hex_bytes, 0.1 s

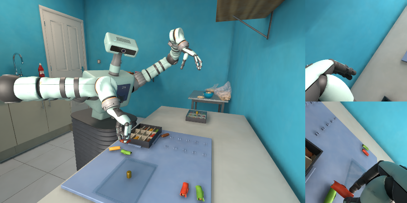R -101 256 478, -5 100 -7, 78 0 -63, 4, tips 13 27 104, 14 49 106, 6 37 57. L 209 11 846, 0 100 0, -82 0 57, 81, tips 13 10 103, 18 -89 104, 3 -90 105. Camera 329, 0 24 97, 100 -2 0

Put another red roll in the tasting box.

8E17FF7EB7FB7A673DFFF800800800800800800800800800800800800800800800000800800800800800800800800800
